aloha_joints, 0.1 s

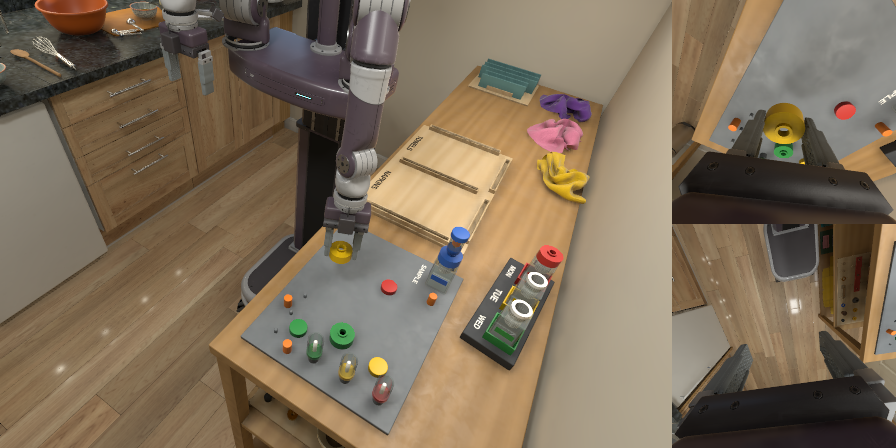R joints -13 0 15 126 0 39 13, 326 -128 1196, 0 0 -100, 0 100 0, 94. L joints 26 27 49 93 41 1 -41, 381 343 971, 15 6 -99, -44 90 -1, 51. Torso joints 884. Base. Camera 940 590 1641, -65 -31 -69, -52 85 10
[0.457, 0.476, 0.856, 1.630, 0.723, 0.017, -0.719, 0.54, -0.226, 0.004, 0.263, 2.201, 0.000, 0.674, 0.226, 1.00, 0.884, 0.000, 0.000, 0.000]

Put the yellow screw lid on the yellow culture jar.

[0.531, 0.586, 0.442, 1.940, 0.683, 0.019, -0.684, 0.49, -0.225, 0.005, 0.263, 2.200, 0.000, 0.675, 0.225, 1.00, 0.884, 0.000, 0.000, 0.000]
